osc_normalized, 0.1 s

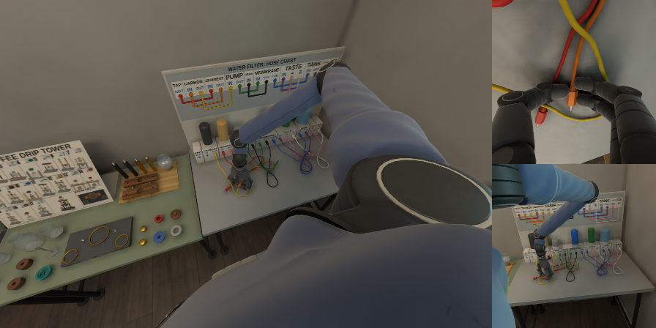R 584 -327 2, -1 2 -100, -83 -55 0, 9, tips 0 -20 159, 15 9 160, -15 15 160. Base. Head -34 52. Camera 118 -50 904, 51 -35 -79, -57 -82 0

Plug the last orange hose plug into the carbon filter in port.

[0.010, 0.001, 0.061, 0.002, -0.004, -0.028, 1.00, 0.000, 0.000, 0.000, 0.000, 0.000, 0.000, 0.000, 0.000, 0.000, 0.000, 0.000, 0.000, 0.000, 0.000]
